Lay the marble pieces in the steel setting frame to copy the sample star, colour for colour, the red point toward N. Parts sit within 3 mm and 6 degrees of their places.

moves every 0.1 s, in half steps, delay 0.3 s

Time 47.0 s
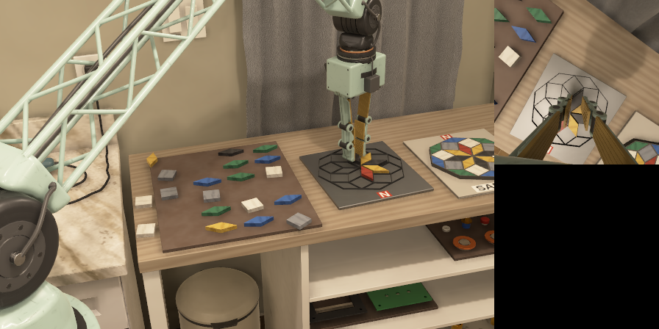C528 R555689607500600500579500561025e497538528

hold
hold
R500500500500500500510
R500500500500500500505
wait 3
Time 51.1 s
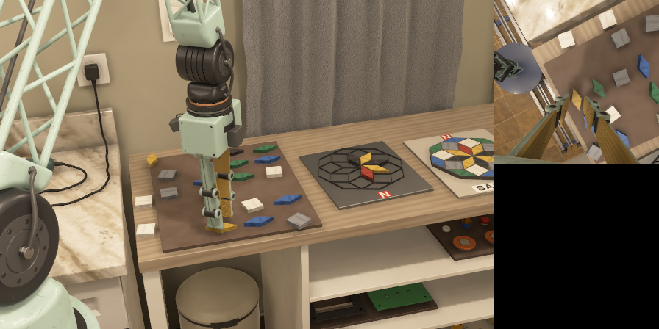C528 R474687538500600500540500592037e458489508

R500506500
R500512500
R500514500
R500514500
R500510500
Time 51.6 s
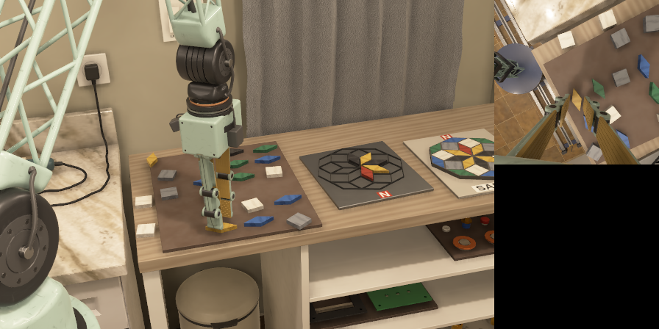C528 R474687538500600500540500592037e459489508

R500508500
hold
R500502500500500500486
hold
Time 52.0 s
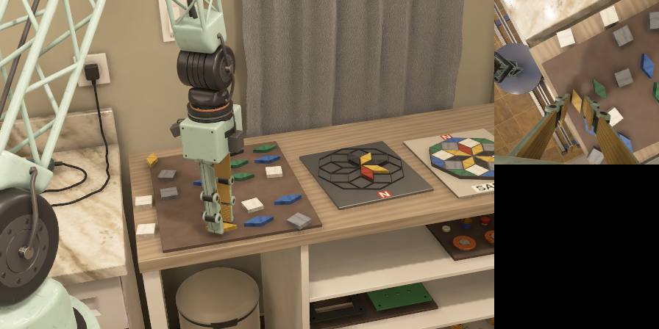C528 R474690538500600500540500592037e460492510

hold
hold
R500500500500500500494
hold
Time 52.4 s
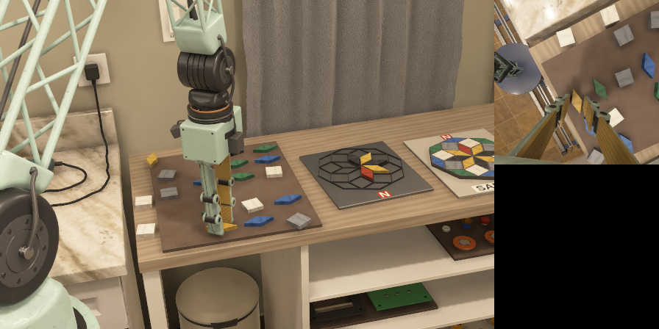C528 R474691538500600500540500592034e460492511

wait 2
R500494500
R502484501
R507466504
R516456512500502500500
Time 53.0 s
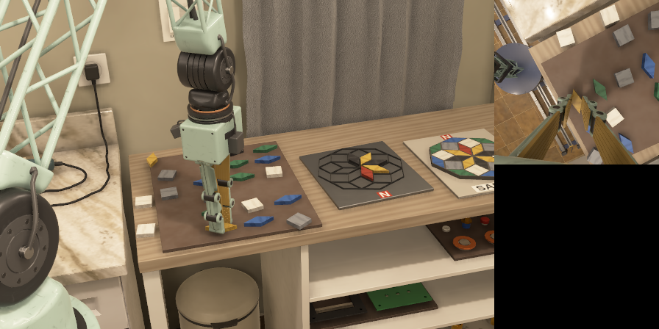C528 R474691538500600500540500592025e460492511

R538456531500504500500
R560466549500508500500
R579482565498512501500
R587492571500514500500
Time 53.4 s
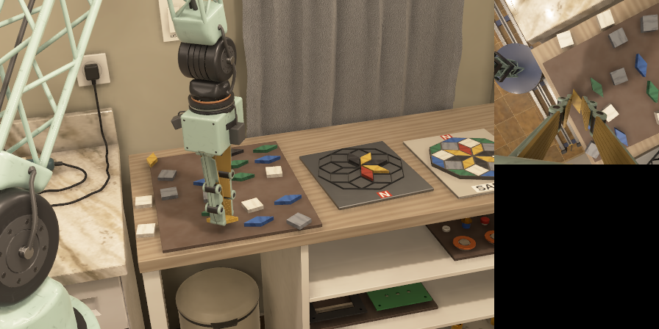C528 R475684539500600500540500591025e458488506

R589502572501518498500
R589502572503520497500
R590502574503520495500
R589500572503518495500
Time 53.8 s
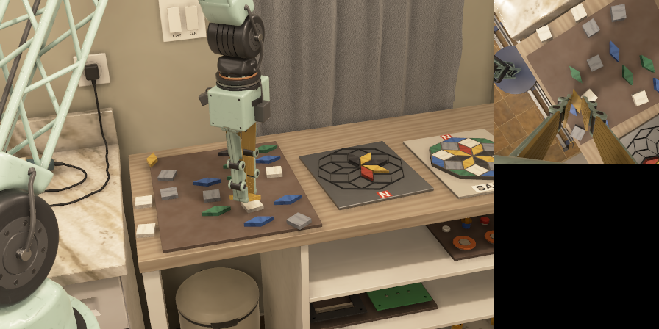C528 R490679552498600499547502588025e464490506

R589502572503518495500
R592502574503520495500
R590502574505520496500
R587502573505520496500
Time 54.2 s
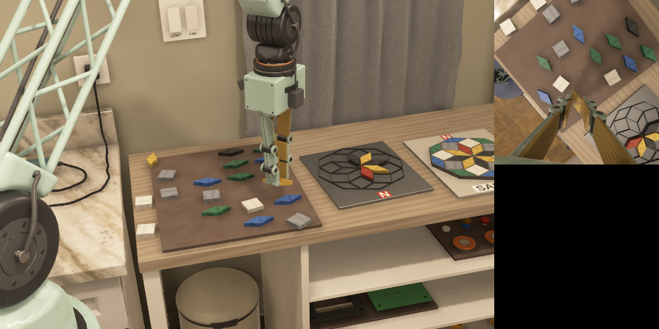C528 R508679567498600498559503581025e473498511

R589506572505520496500
R590512574503518495500
R587520571503514495500
R579528567503512495500
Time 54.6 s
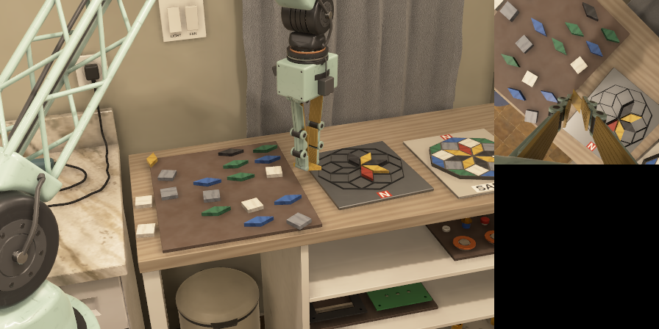C528 R524679581498600498569502573025e482509517

R562532551505508496500
R541530534505504496500
R520520517505502495500
R506512507
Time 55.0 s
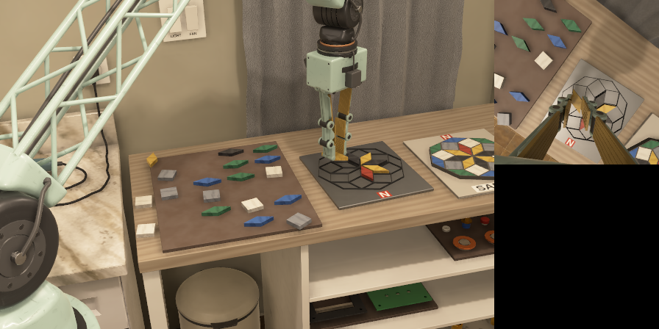C528 R544683597498600498578503563025e491525524

hold
R500500500
hold
R500502500
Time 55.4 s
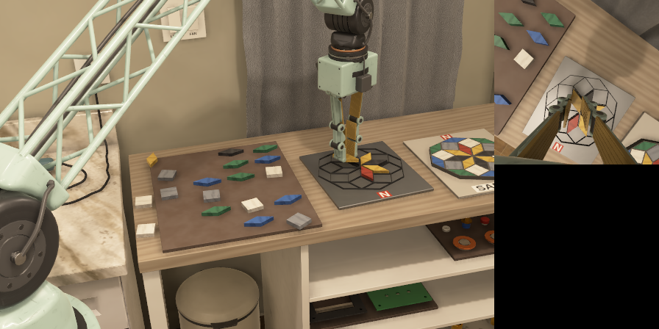C528 R549687602500600499579501561025e494532526

hold
hold
R500504500
R500508500
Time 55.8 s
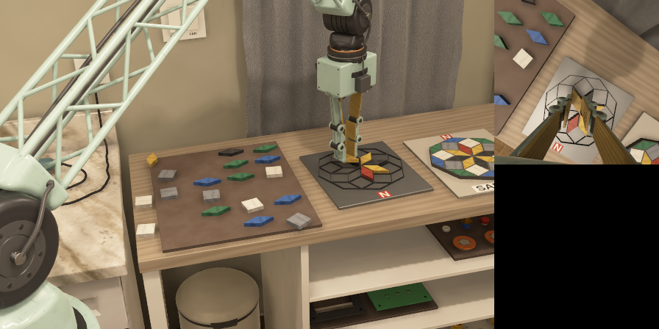C528 R549687602500600500579500561025e494531526

R500512500
R500512500
R500508500
R500504500
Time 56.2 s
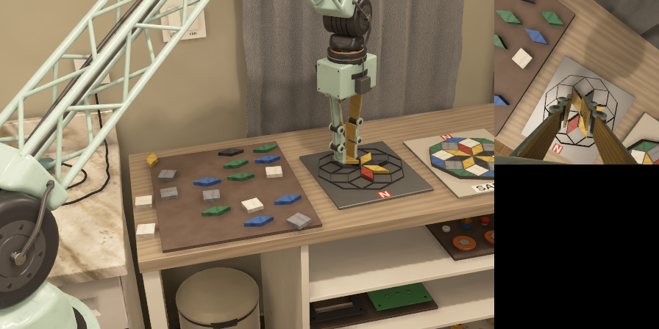C528 R549688602500600500579500561025e494532527

hold
hold
R500500500500500500510
R500500500500500500505
hold
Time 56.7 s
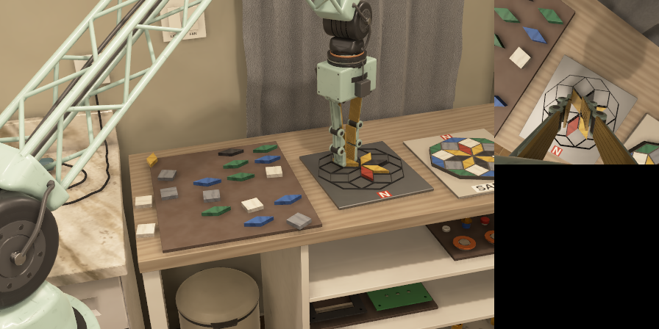C528 R549690602500600500579500561025e494533527

hold
hold
hold
hold
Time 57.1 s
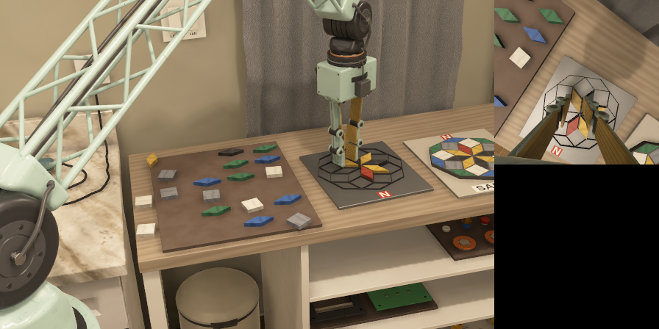C528 R549690602500600500579500561031e494533527

hold
R500494500
R498486501500500500506
R490468503
R479456506500498500500
R452456516500492500500
R429468527500486500500
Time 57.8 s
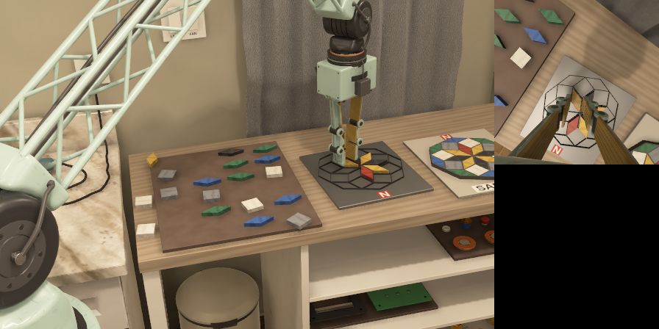C528 R549689602500600500579500561031e494532527

R406484535498478501500
R395494538498472501500
R390498538499468502500
R390500538499464502500
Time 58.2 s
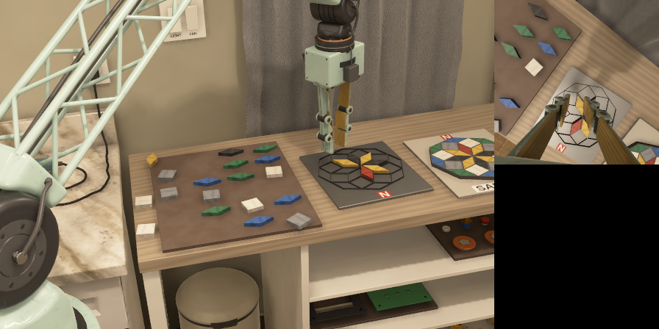C528 R543681604500600501577499564037e487525526

R392500537499464502500
R392502537501464502500
R392502537501466502500
R392506537501466502500
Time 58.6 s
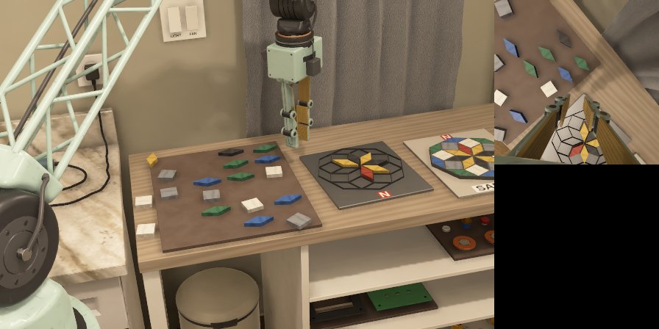C528 R518680613501600500559500581037e474521531

R395516538501472502500
R404524534501478502500
R424528526499486502500
R451526516501492504500
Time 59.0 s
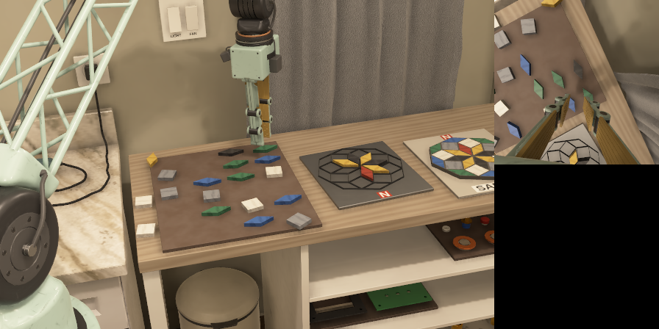C528 R495680620501600500537500593037e460519536

R477518509501496504500
R494510502
R500504500
hold
